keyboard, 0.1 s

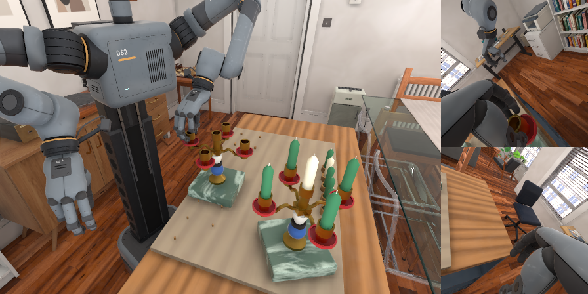R -286 387 356, 0 100 1, 34 1 -94, 49, tips 16 14 123, 27 80 125, 6 80 124, -13 40 67. L -99 352 650, 1 100 -1, 53 1 85, 32, tips 17 -22 123, 26 -71 125, 6 -71 124, -13 -40 67. Base. Camera 567, -1 53 85, 100 1 0

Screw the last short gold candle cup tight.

L> e1 x6 thumb 0 -5 0 index 0 5 0 middle 0 4 0
